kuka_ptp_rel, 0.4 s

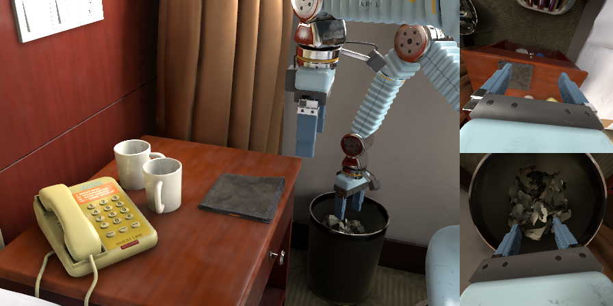R joints 31 40 -14 111 -22 17 15, 381 -472 270, 0 0 -100, 58 82 -1, 66. L joints -35 24 3 85 -17 84 41, 451 7 701, 0 0 -100, 0 100 0, 94. Torso joints 170. Camera 364 702 1007, 28 -85 -44, -95 -32 1

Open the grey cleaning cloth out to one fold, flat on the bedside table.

R: PTP_REL {A1 0.04, A2 0.03, A3 0.00, A4 0.01, A5 -0.02, A6 -0.05, A7 -0.01}
R: GRIP(79.8)
